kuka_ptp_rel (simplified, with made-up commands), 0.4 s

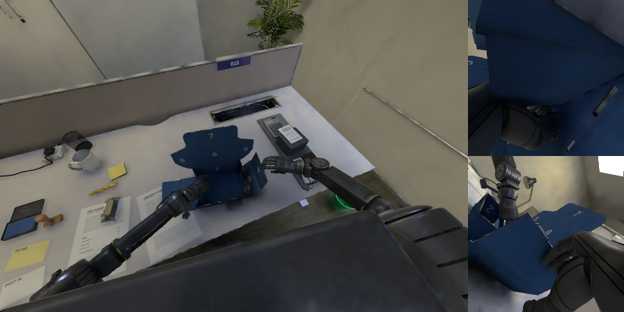R joints -7 50 -19 87 138 -49 -121, 413 -246 841, 41 50 -76, 21 76 61, 50, tips 13 8 105, 18 70 105, 4 70 105, -11 71 102, -23 73 91. L joints 14 32 -59 95 3 -24 -26, 452 62 764, 68 10 -72, -14 99 0, 0, tips 11 -31 104, 18 -43 106, 4 -42 104, -10 -40 102, -23 -41 91. Torso joints 801. Base. Camera 119 -19 1459, 54 -13 -83, -23 -97 0

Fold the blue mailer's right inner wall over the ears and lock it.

R: PTP_REL {A1 4.51, A2 -0.37, A3 -6.43, A4 5.61, A5 -4.51, A6 4.82, A7 5.54}
R: GRIP(50.3)
L: PTP_REL {A1 -0.02, A2 -0.05, A3 0.01, A4 -0.05, A5 -0.05, A6 0.00, A7 -0.01}
